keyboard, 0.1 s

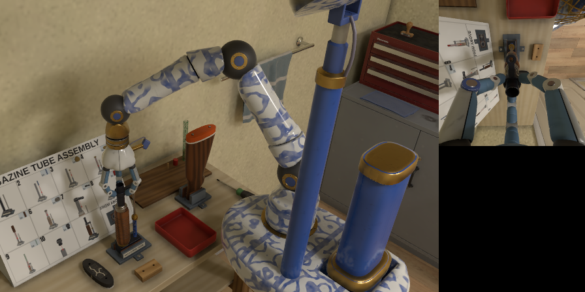R -219 853 1064, 0 100 -1, 25 -1 -97, 26, tips 0 -21 146, 19 11 146, -18 10 146. Base. Camera 1095, 4 54 84, 100 -7 0

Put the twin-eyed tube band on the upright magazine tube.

> f2 x15
